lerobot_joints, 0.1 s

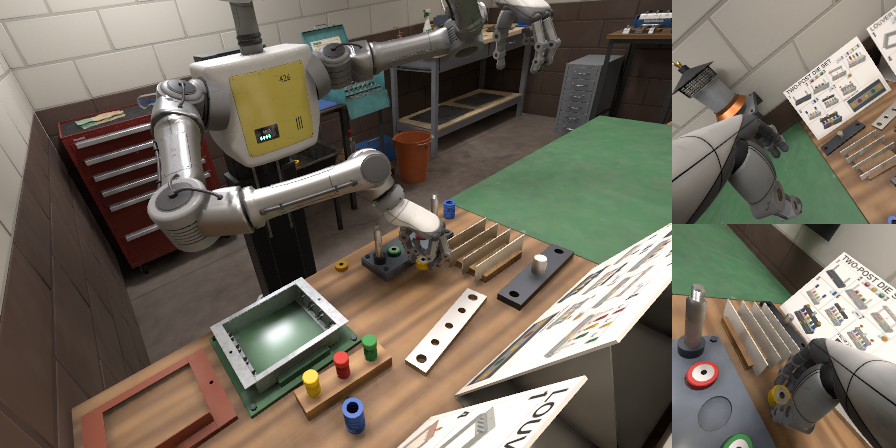R joints 66 34 -59 92 -131 68 -139, 642 25 40, 0 0 -100, 89 46 0, 23, tips 15 29 134, 27 68 135, 6 68 135, -11 44 66. L joints 66 75 -29 119 76 -96 53, 615 335 363, 0 0 -100, -100 0 0, 66, tips 12 -10 134, 25 -92 136, 6 -92 136, -11 -44 71. Torso joints 711. Base. Camera 1066 -433 534, -73 44 -53, 58 80 -13
{"right_j1.pos": 65.7, "right_j2.pos": 33.6, "right_j3.pos": -59.0, "right_j4.pos": 91.5, "right_j5.pos": -130.7, "right_j6.pos": 67.8, "right_j7.pos": -138.7, "right_grip.pos": 22, "right_thumb_x.pos": 15.1, "right_thumb_y.pos": 29.4, "right_thumb_z.pos": 133.7, "right_index_x.pos": 26.5, "right_index_y.pos": 67.8, "right_index_z.pos": 135.0, "right_middle_x.pos": 6.3, "right_middle_y.pos": 68.5, "right_middle_z.pos": 134.9, "right_ring_x.pos": -10.7, "right_ring_y.pos": 43.7, "right_ring_z.pos": 66.0, "left_j1.pos": 65.6, "left_j2.pos": 74.9, "left_j3.pos": -28.6, "left_j4.pos": 118.6, "left_j5.pos": 75.9, "left_j6.pos": -96.2, "left_j7.pos": 53.2, "left_grip.pos": 63, "left_thumb_x.pos": 11.9, "left_thumb_y.pos": -9.9, "left_thumb_z.pos": 134.1, "left_index_x.pos": 25.4, "left_index_y.pos": -91.8, "left_index_z.pos": 135.5, "left_middle_x.pos": 6.4, "left_middle_y.pos": -91.6, "left_middle_z.pos": 135.7, "left_ring_x.pos": -10.7, "left_ring_y.pos": -43.7, "left_ring_z.pos": 71.2, "t1.pos": 711.2, "forward.pos": 0.0, "left.pos": 0.0, "turn_left.pos": 0.0}

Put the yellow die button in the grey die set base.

{"right_j1.pos": 67.3, "right_j2.pos": 33.2, "right_j3.pos": -58.9, "right_j4.pos": 97.7, "right_j5.pos": -132.3, "right_j6.pos": 74.1, "right_j7.pos": -131.1, "right_grip.pos": 8, "right_thumb_x.pos": 17.2, "right_thumb_y.pos": 55.7, "right_thumb_z.pos": 124.4, "right_index_x.pos": 24.0, "right_index_y.pos": 54.1, "right_index_z.pos": 130.2, "right_middle_x.pos": 5.9, "right_middle_y.pos": 55.6, "right_middle_z.pos": 129.8, "right_ring_x.pos": -10.7, "right_ring_y.pos": 44.7, "right_ring_z.pos": 63.1, "left_j1.pos": 65.5, "left_j2.pos": 74.9, "left_j3.pos": -28.6, "left_j4.pos": 118.6, "left_j5.pos": 75.9, "left_j6.pos": -96.1, "left_j7.pos": 53.2, "left_grip.pos": 63, "left_thumb_x.pos": 11.7, "left_thumb_y.pos": -9.7, "left_thumb_z.pos": 134.1, "left_index_x.pos": 25.1, "left_index_y.pos": -91.7, "left_index_z.pos": 135.5, "left_middle_x.pos": 6.4, "left_middle_y.pos": -91.8, "left_middle_z.pos": 135.7, "left_ring_x.pos": -10.7, "left_ring_y.pos": -43.9, "left_ring_z.pos": 71.0, "t1.pos": 711.3, "forward.pos": 0.0, "left.pos": 0.0, "turn_left.pos": 0.0}
